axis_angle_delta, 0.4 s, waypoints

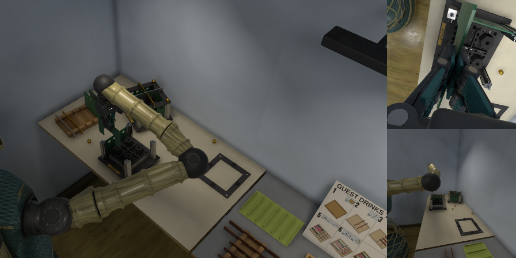R 549 -340 1062, 1 0 -100, 74 -67 0, 2. Base. Camera -675 -595 2332, 69 -7 -72, -2 -100 8

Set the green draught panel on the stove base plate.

position: -3.8 -2.2 -3.2; rotation: -0.53 0.32 0.79 0.9; gripper: 0.0
base: 0.0 0.0 0.0
